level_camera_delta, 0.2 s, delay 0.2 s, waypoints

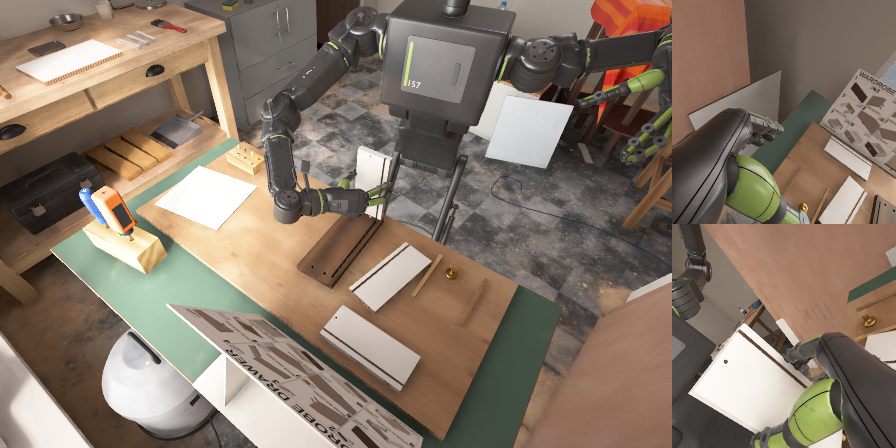R 93 605 692, 54 15 83, 84 0 -54, 79, tips 16 1 126, 23 96 127, 6 95 125, -10 43 56, -22 42 51. L 456 338 530, -73 68 -4, -23 -19 95, 96, tips 15 12 123, 21 -106 124, 4 -106 125, -13 -107 122, -28 -104 102. Base. Camera 1594, 1 74 67, 100 -1 0

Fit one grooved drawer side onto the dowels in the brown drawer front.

R500507501500500500485t499540496i498483502m500475496r500500500l500500500 L499500500500500500500 B500500500
